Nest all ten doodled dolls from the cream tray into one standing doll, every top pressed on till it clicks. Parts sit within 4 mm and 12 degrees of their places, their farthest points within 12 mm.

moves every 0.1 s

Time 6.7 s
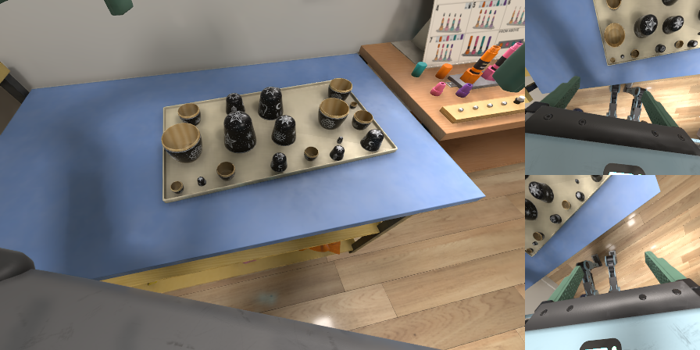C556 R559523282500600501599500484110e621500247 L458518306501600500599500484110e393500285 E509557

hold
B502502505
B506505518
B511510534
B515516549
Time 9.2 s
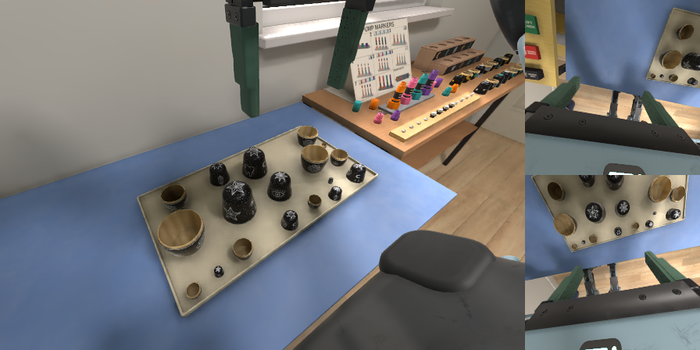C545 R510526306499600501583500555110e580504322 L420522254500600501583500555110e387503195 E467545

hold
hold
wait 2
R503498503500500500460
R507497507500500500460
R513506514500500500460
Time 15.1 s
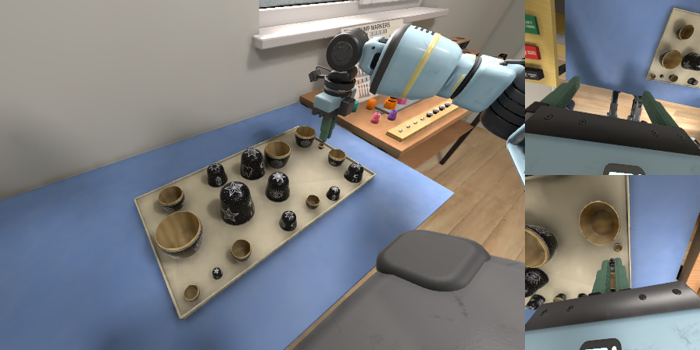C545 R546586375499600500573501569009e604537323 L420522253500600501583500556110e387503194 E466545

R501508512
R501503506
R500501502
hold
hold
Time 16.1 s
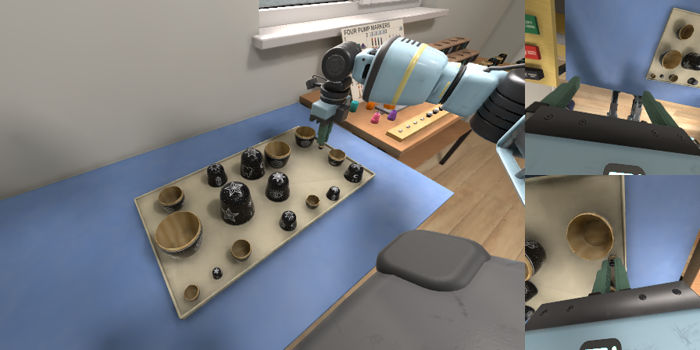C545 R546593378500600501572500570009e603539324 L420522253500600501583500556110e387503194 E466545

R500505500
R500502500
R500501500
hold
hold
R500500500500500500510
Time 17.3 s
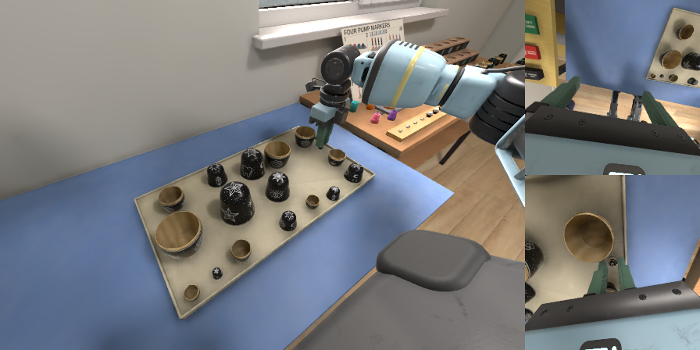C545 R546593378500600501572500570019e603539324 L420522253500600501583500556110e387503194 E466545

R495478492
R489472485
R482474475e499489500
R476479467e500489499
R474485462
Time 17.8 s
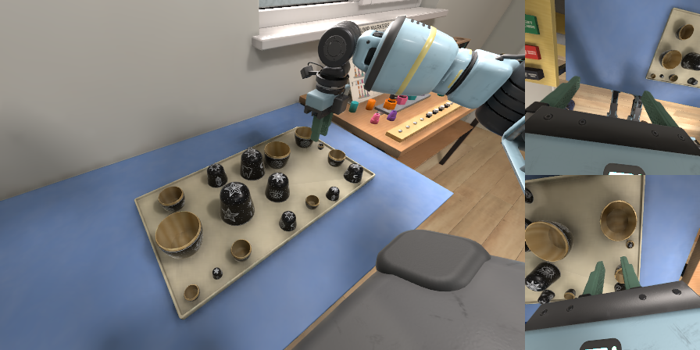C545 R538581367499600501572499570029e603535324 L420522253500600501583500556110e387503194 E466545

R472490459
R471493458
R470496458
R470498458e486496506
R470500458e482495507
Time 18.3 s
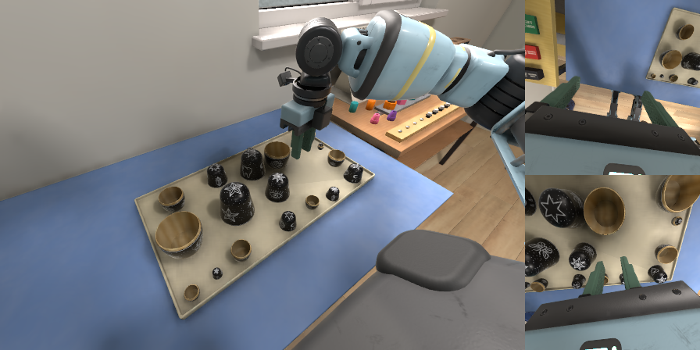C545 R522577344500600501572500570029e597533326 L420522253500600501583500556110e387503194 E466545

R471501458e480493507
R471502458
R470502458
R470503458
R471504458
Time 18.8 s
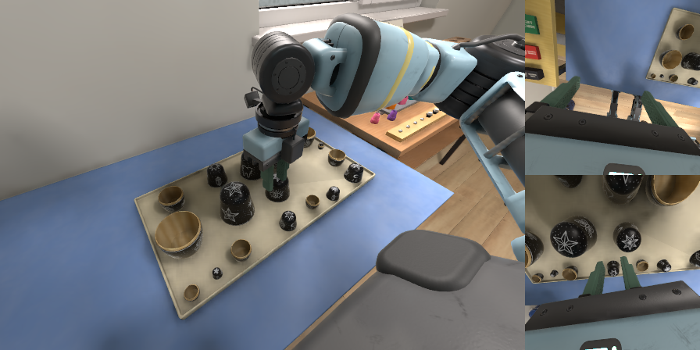C545 R506578320500600501572500570029e583530330 L420522253500600501583500556110e387503194 E466545

R471504459499499501500e465495505
R470505458e460494503
R471507459
R472510459
R473512460
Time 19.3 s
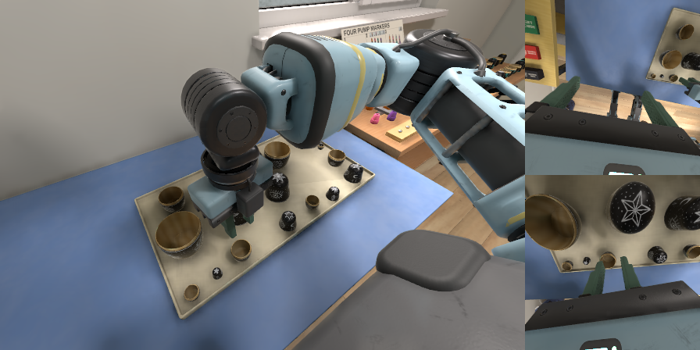C545 R490582297500600500571500570029e559529332 L420522253500600501583500556110e387503194 E466545

R476514467
R481516474e469504495
R489514484
R495510493
R499506498
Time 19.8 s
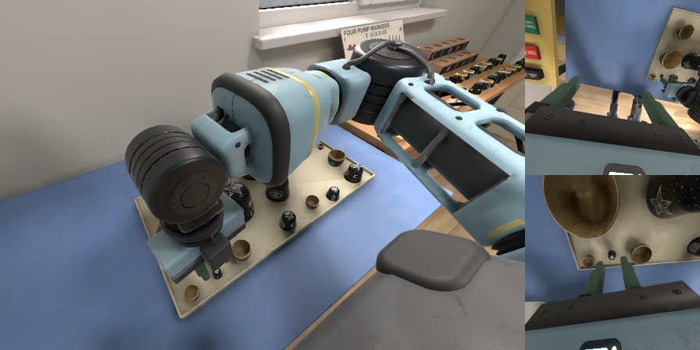C545 R481590285500600500571500570029e545532330 L420522253500600501583500556110e387503194 E466545

hold
hold
hold
R500504500
R500509501
R500514501
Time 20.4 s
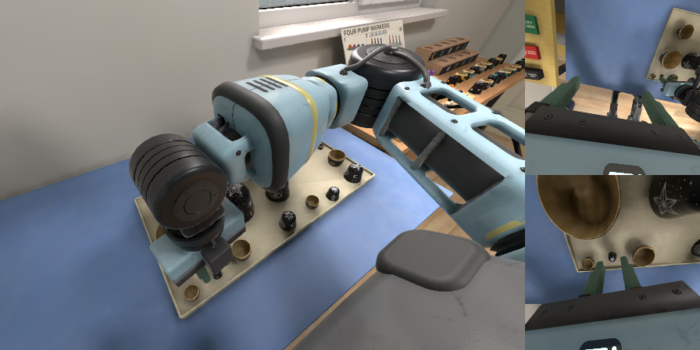C545 R481592285499600500571501570029e545533330 L420522253500600501583500556110e387503194 E466545

R500517501
R500514500
R499508500
R500504500
hold
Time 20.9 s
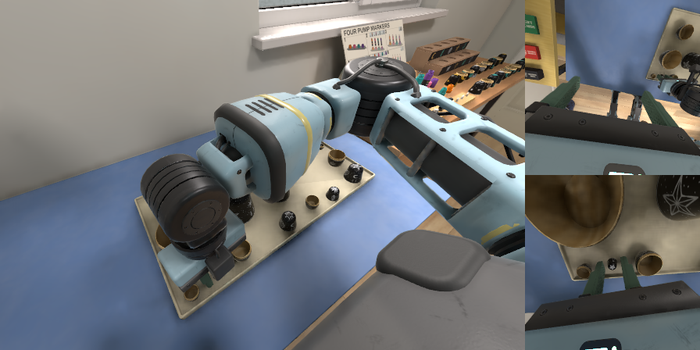C545 R481598285499600500571501570029e544537330 L420522253500600501583500556110e387503194 E466545

hold
R499500500500500500479
hold
R500500500
hold
hold
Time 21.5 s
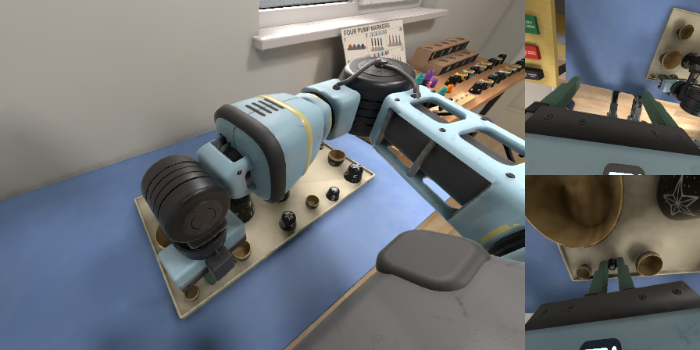C545 R481598285499600500571501570017e544537330 L420522253500600501583500556110e387503194 E466545

hold
R500494501
R501486502
R506476508
R511470515e519481502
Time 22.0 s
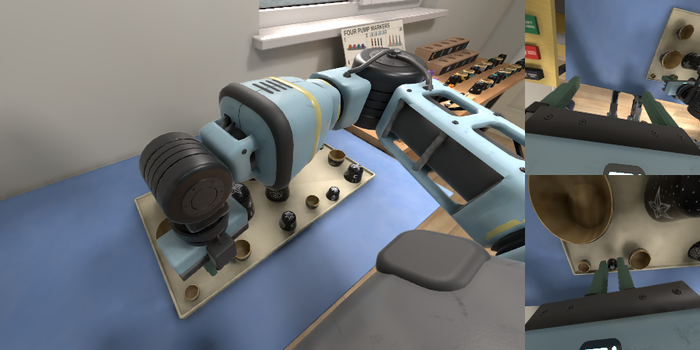C545 R483591287499600500571501570017e547534330 L420522253500600501583500556110e387503194 E466545

R518471525
R524477534
R528484539
R529489541
R529494542e543500498
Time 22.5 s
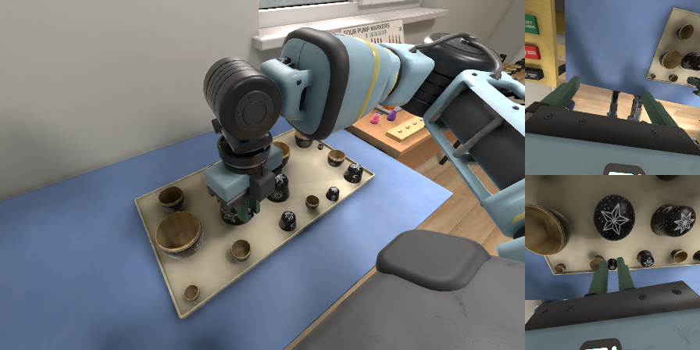C545 R497580307499600499571501570017e569530332 L420522253500600501583500556110e387504194 E466545

R529497542
R530498542
R530499541
R529499542
R529499542e527503492
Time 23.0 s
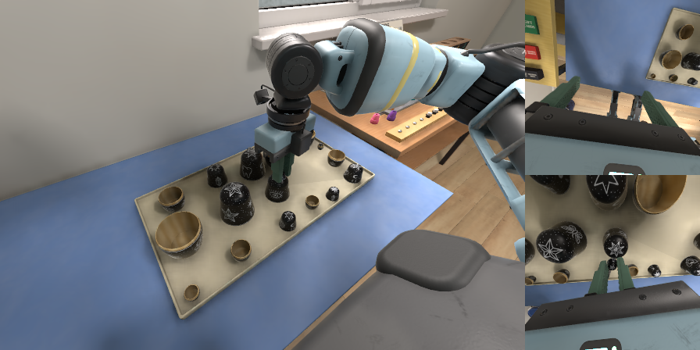C545 R513579331499600499571501570017e589533329 L420522253500600501583499556110e387503194 E466545

R529499542e524502492
R529499542e522502492
R530500542e517502493
R530501542
R529503542
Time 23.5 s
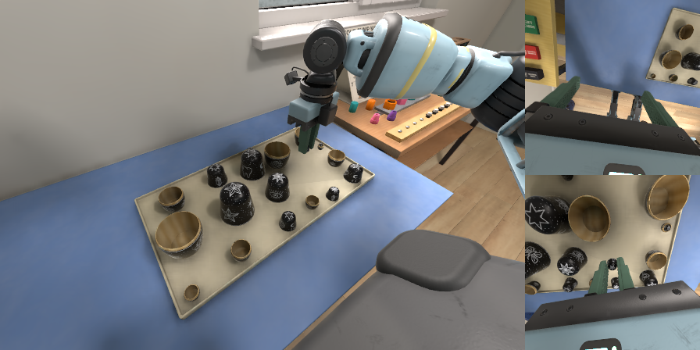C545 R529579354499600500571501570017e601534325 L420522253500600501583500556110e387503194 E466545

R529505542
R528508541
R528511539
R523515533e500501500
R517517525
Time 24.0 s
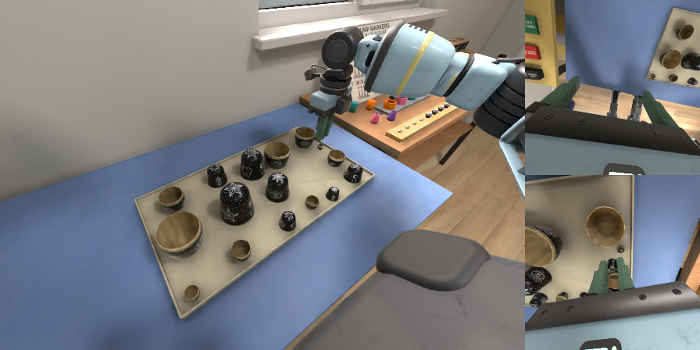C545 R544586375499600500571501570017e603537324 L420522254500600501583500556110e387504194 E466545

R510515515
R504513506
R501506502
hold
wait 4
R499500500
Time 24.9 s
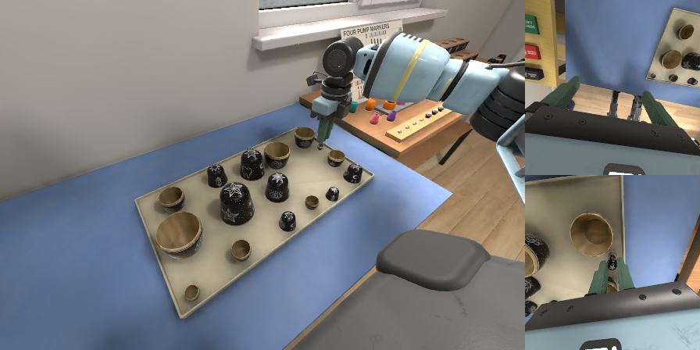C545 R546590378499600500571500570017e602538324 L420522254500600501583500556110e387504194 E466545

hold
hold
hold
R500502499501500501500
R500504499502500503500
R501505500504500505500
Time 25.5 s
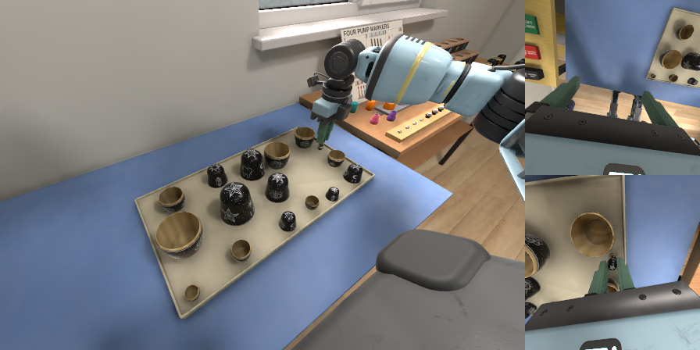C545 R546591378496600503571501570017e604539323 L420522254500600501583500556110e387504194 E466545

R501505500506500506500
R501505500506500505500
R500506500504500504500
R500507500
R500506500
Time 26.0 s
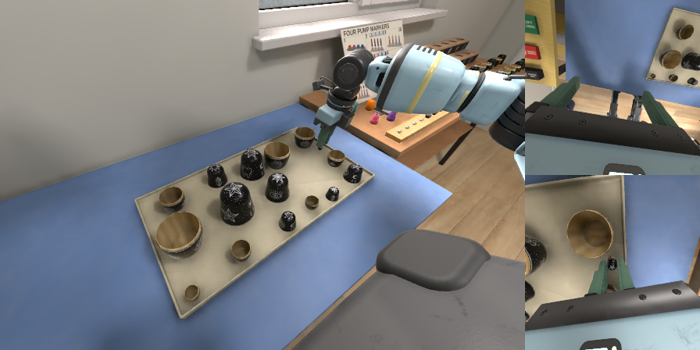C545 R546594378489599510571501570017e609540320 L420522254500600501583500556110e387504194 E466545

R499504501
R499502501498500498500
R499502501494500494500
R499502500491500491500
R500503500494500494500
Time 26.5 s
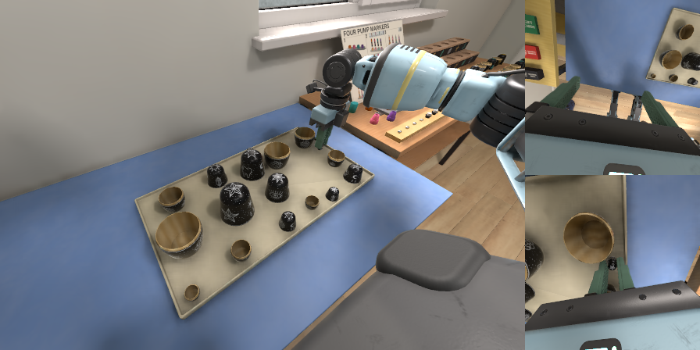C545 R545595378497600502571501570017e603540323 L420522254500600501583500556110e387504194 E466545

R501505500
R501506499
R501507500
R501507500
hold
hold
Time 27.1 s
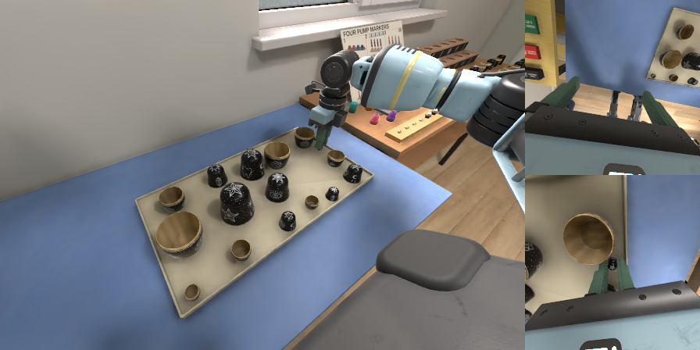C545 R545596379498600501571501570017e602541324 L420523254500600501583499556110e387504194 E466545

hold
R501503500
R501498500
R501491500
R501485500
R500486499
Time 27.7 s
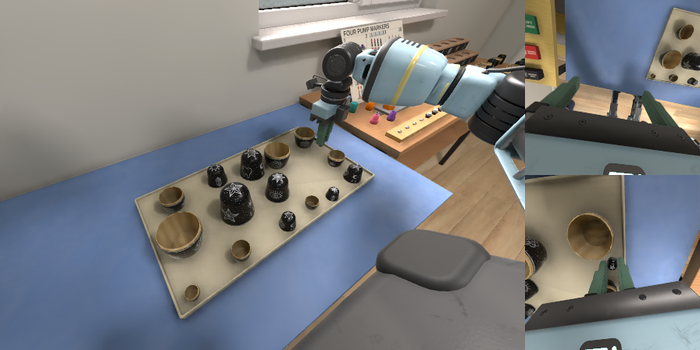C545 R546592378498600500571501570017e603540324 L420522254500600501583500556110e387504194 E466545

R500490500
hold
hold
hold
hold
R499493499
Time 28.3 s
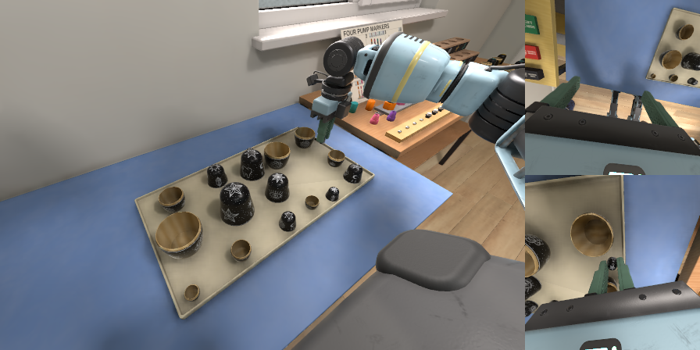C545 R546590378498600500571501570017e602539324 L420522254500600501583500556110e387504194 E466545

R497485497
R492477490500500499500e499489500
R486474481
R479477471
R473483463
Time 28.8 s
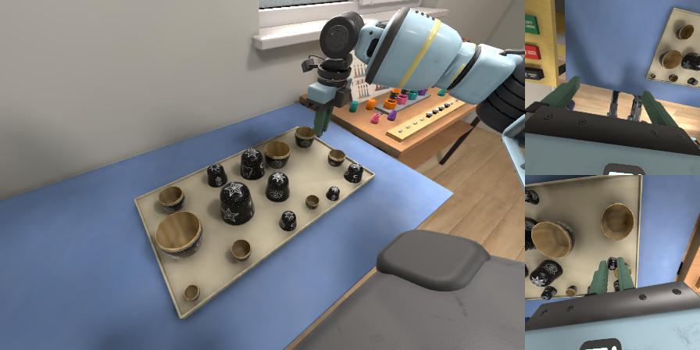C545 R538577368499600501571500570017e602534324 L420522253500600501583500556110e387503194 E466545

R470489459
R469495457e493495503
R468499456e490494504
R468501456
R468504457
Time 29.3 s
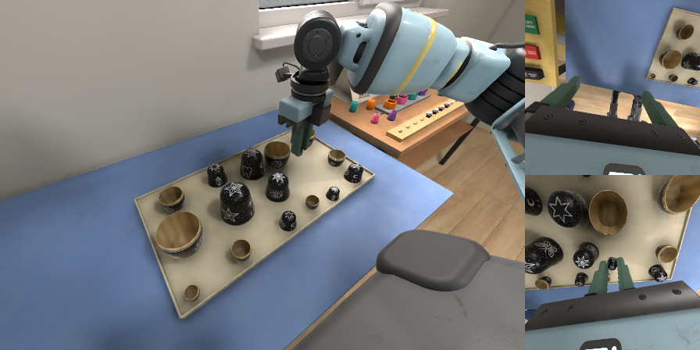C545 R521575343499600501571500570017e597532326 L420522253500600501583500556110e387503194 E466545

R468506457
R468507457e475496508
R468508456e471496508
R468508457e469498508
R468508456e463498507
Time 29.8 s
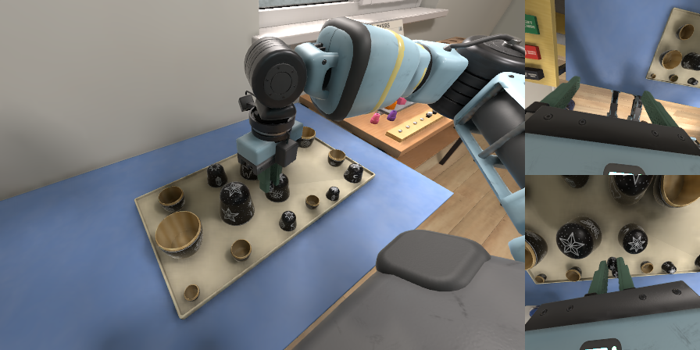C545 R503580319499600500571500570017e582531330 L420522253500600500583500556110e387503194 E466545

R468508456e459496505
R469508457
R469508457
R468508456
R467508456e450499495
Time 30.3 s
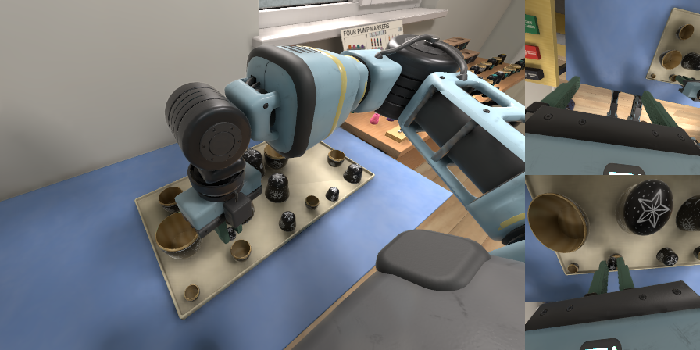C545 R485585295500600500571500570017e557530332 L420522254500600500583500556110e387504194 E466545

R468508458e450498491
R472507462e455500489
R477506468e464500489
R484505477e474502491
R490502486e484503494
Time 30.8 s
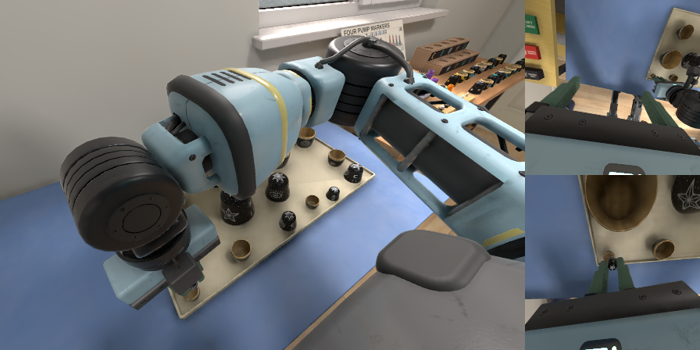C545 R473588278500600500571500570017e535530326 L420522253500600501583500556110e387503194 E466545

R496501494e493501497
hold
hold
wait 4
R500500501
hold
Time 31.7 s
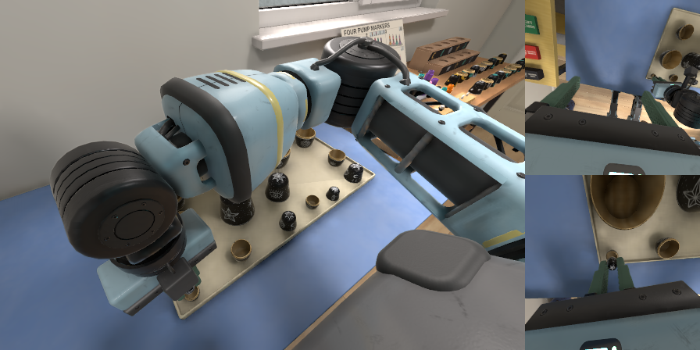C545 R472588276499600500571501570017e533530325 L420522253500600501583500556110e387503194 E466545

hold
hold
R500505500
R500510500
R501512499
R500511500
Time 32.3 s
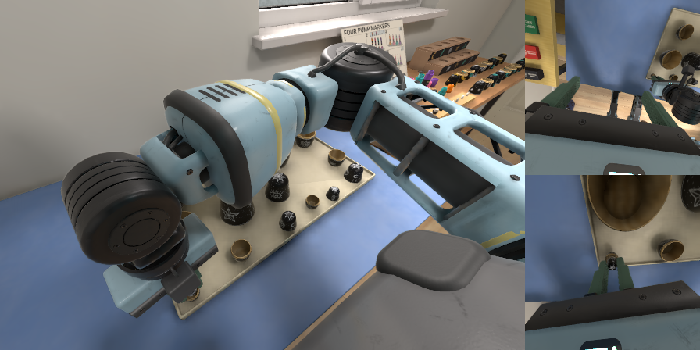C545 R472591276499600500571501570017e533532326 L420522253500600501583500556110e387503194 E466545

R500509500
R500506500
R500503500
hold
hold
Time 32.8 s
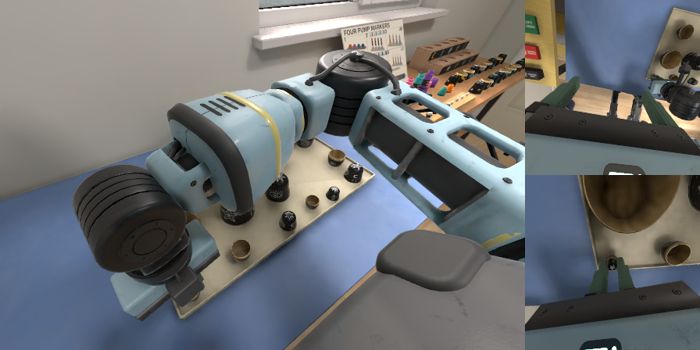C545 R472594276499600500571501570017e533534326 L420522253500600501583500556110e387503194 E466545

R500500500500500500510
hold
hold
hold
R500499500
R500493501
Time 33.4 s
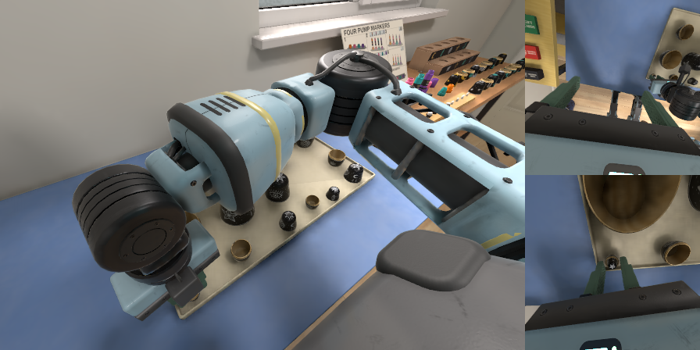C545 R472594276499600500571501570027e533534326 L420522253500600501583500556110e387503194 E466545

R501485503500500500509
R503476513
R505471524
R508474537e527487507
R510479546e532491508
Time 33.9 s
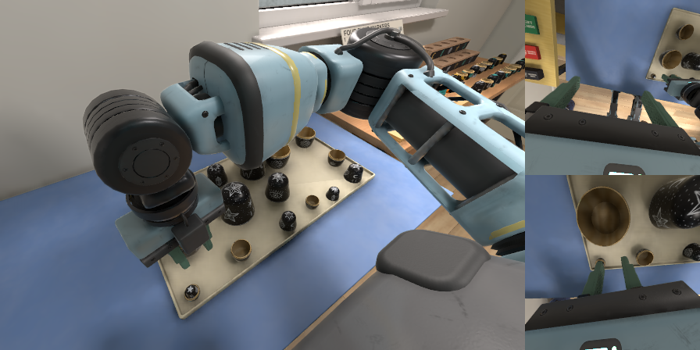C545 R475581289499600500571501570036e541528328 L420522253500600501583499556110e387503194 E466545

R511484551e533497508
R511489552e529500506
R512493554e528501505
R512494554501500500500e524500503
R512496554
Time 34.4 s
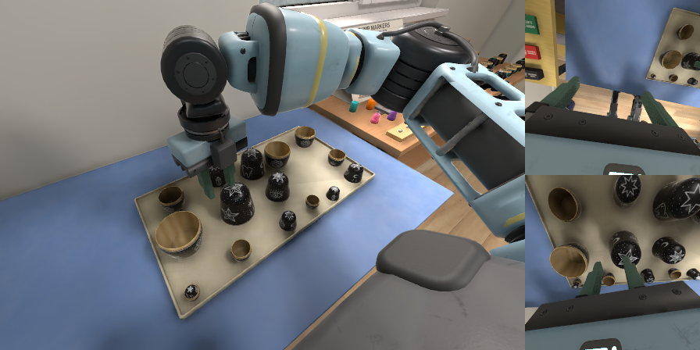C545 R481575319499600500571501570036e557528331 L420522253500600501583500556110e387504194 E466545

R511497553
R511500553
R512501553
R512503553
R511505553e503501500
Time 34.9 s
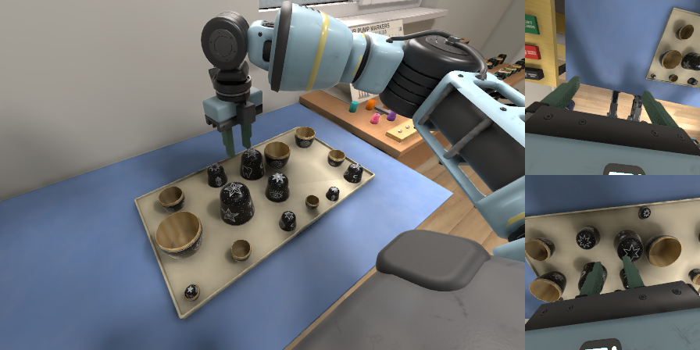C545 R488576349499600500571501570036e564530332 L420522253500600501583500556110e387503194 E466545

R511510552
R510514549
R508521540
R505526528
R502522515
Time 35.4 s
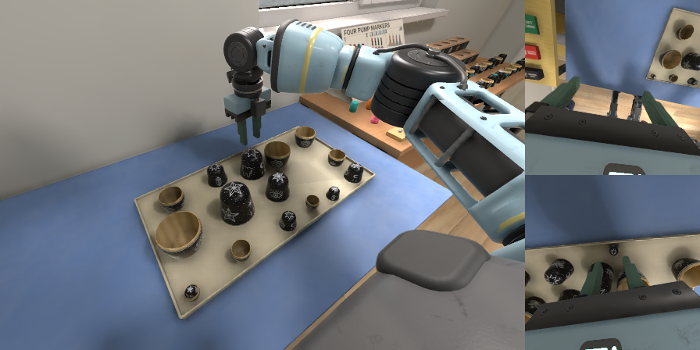C545 R493585370499600500571500570036e561535332 L420522253500600501583500556110e387503194 E466545

R501515506
R500508501
hold
hold
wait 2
R500503500500501500500
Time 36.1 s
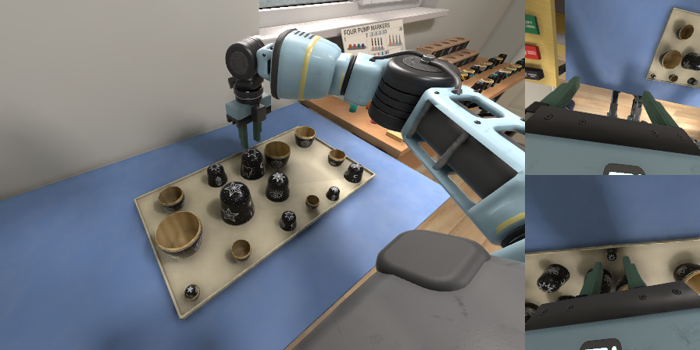C545 R493588371499600501571500570036e561537333 L420522253500600501583500556110e387503194 E466545

R500506500500503500500
R500508500500506500500
R499510500500507500500
R499512500500505500500
R500514500500503500500e500503500
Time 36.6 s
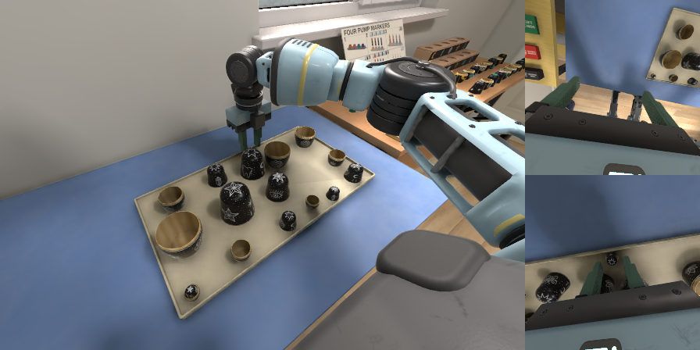C545 R493593371499600501577500563036e561539333 L420522253500600501583500556110e387503194 E466545

R500512500500502500500
R500509499
hold
R500502500
hold
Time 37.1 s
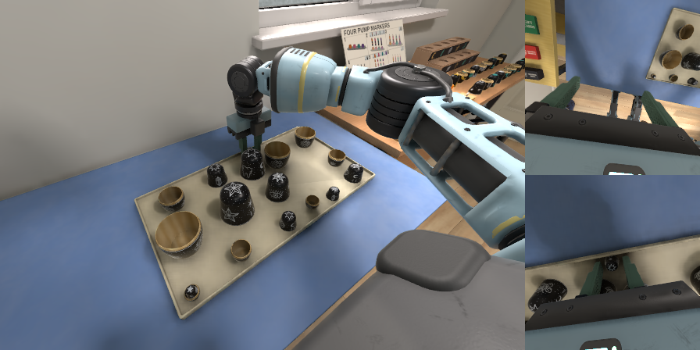C545 R493597371499600501578500562036e561540333 L420522253500600501583500556110e387503194 E466545

R500500500500500500476
R500500500
hold
hold
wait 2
R500494500
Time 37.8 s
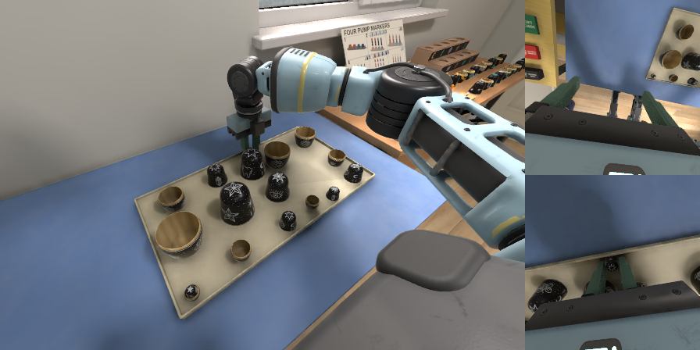C545 R493597371499600501578500562024e561540333 L420522253500600501583500556110e387503194 E466545

R500485499
R499473495
R497465490
R495465480
R494469470e505484499
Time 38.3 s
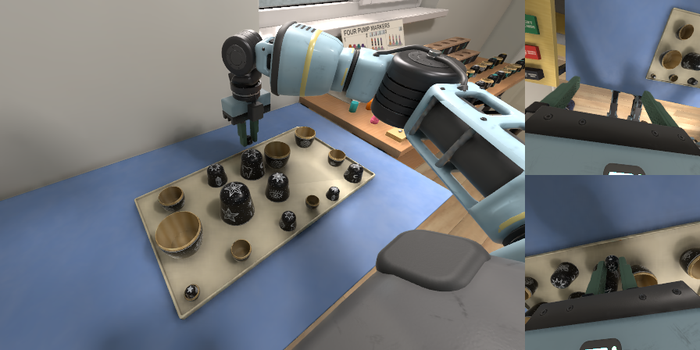C545 R491583366499600501578500562024e562534332 L420522253500600501583500556110e387503194 E466545

R492476460e505486499
R491483454e503489499
R490490451e501492499
R489494450
R489499449
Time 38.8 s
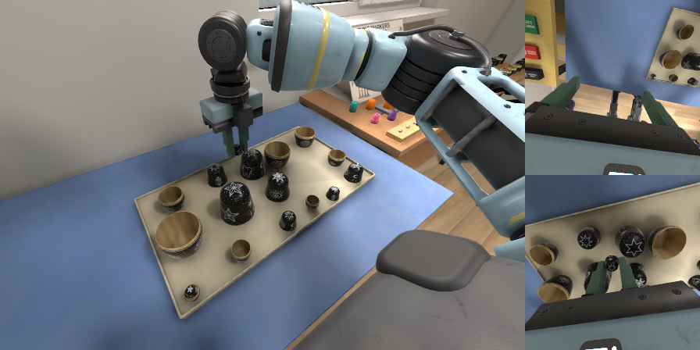C545 R486575341499600501579500562024e564529332 L420522253500600501583500556110e387503194 E466545

R489500449
R489501450
R489501449e485494498
R489502449
R489502449
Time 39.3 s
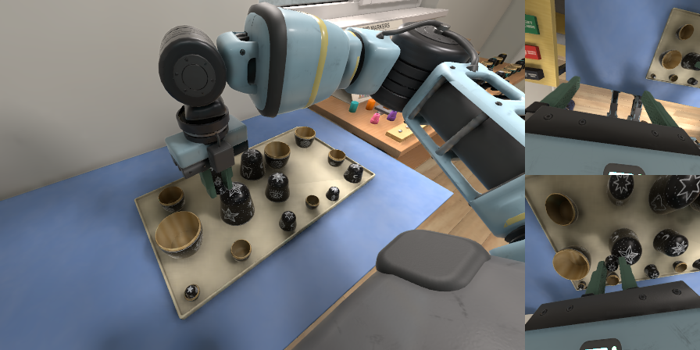C545 R480575312499600501579500562024e556527331 L420522253500600501583500556110e387503194 E466545

R489504450
R489506450
R490509451
R490513452e469498491
R492517460
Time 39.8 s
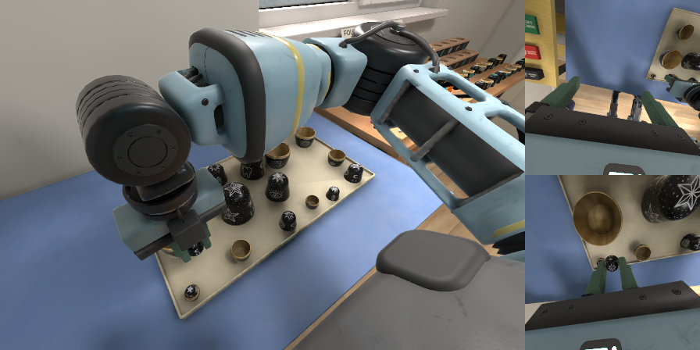C545 R475580284500600501579500562024e540526327 L420522253500600501583500556110e387503194 E466545

R494519471
R496517483
R498513493
R499507498
R500502500
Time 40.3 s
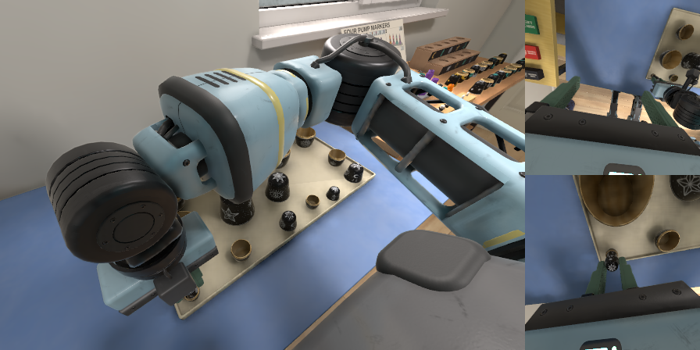C545 R473587276500600500579500562024e533529325 L420522253500600501583500556110e387503194 E466545

hold
hold
R500502500501500501500
R500505500503500502500
R501506500505500504500
R501506500506500505500
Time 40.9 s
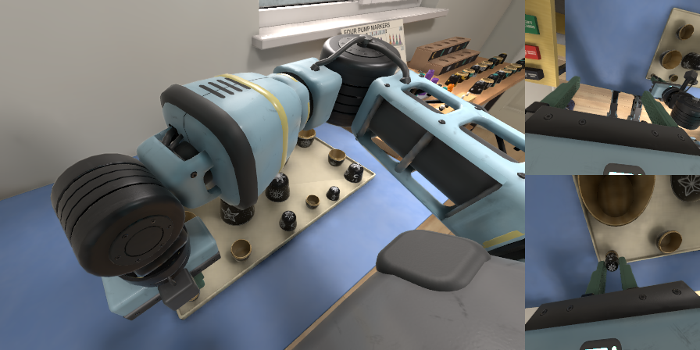C545 R473589276496600505578500562024e533529325 L420522253500600501583500556110e387503194 E466545

R500507500506500504500
R500508499504500503500
R500508499502500502500
R500507500
R499504501499500499500
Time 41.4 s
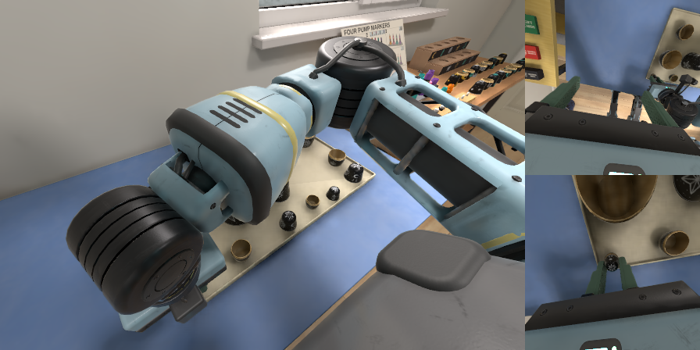C545 R473593275491599511578500562024e532530325 L420522253500600501583500556110e387503194 E466545

R499502502498500498500
R499501501494500495500
R500501500490500493500
R500503500493500495500
R501505500
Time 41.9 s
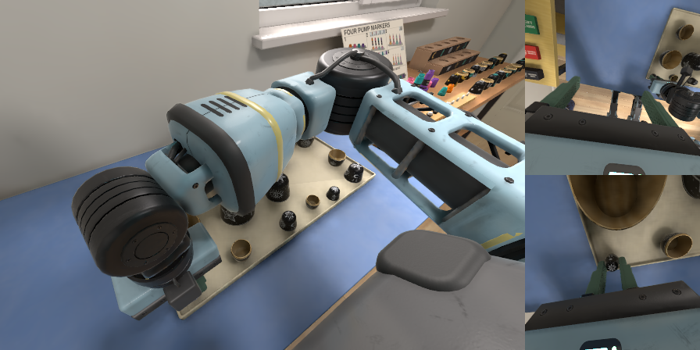C545 R473594276499600500578500562024e533533326 L420522253500600501583500556110e387503194 E466545

R501506499
R501507500
hold
hold
R501503500
R501499500e498496498
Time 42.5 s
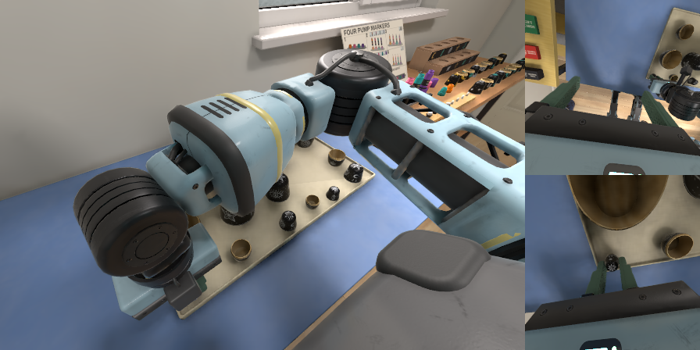C545 R473594276499600500578501562024e533533326 L420522253500600501583500556110e387503194 E466545

R501497500e500494499
R500494500500500500509
R501486501
R504478503
R511472509
